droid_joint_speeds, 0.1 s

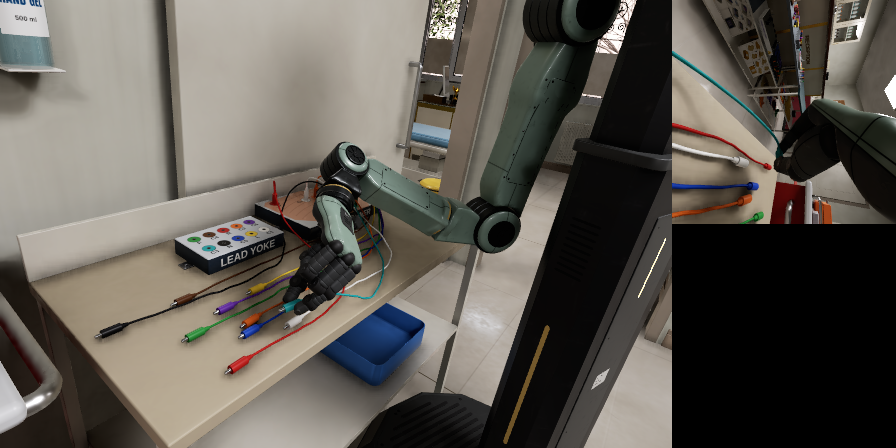R joints -69 1 115 55 -86 -114, 74 496 70, -7 73 -68, -100 0 9, 0, tips 17 42 149, 22 68 150, 8 54 76, -14 52 67. Torso joints 608. Base. Camera -378 748 424, 76 -51 -40, -52 -85 9

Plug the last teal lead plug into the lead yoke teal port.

[-0.18, 0.01, 0.50, -0.86, 0.03, 1.38, 1.00, 0.000, 0.000, 0.000, 0.000, 0.000, 0.000, 0.000, 0.000, 0.000, 0.000, 0.000, 0.011, 0.000, 0.000, 0.000, 0.00]
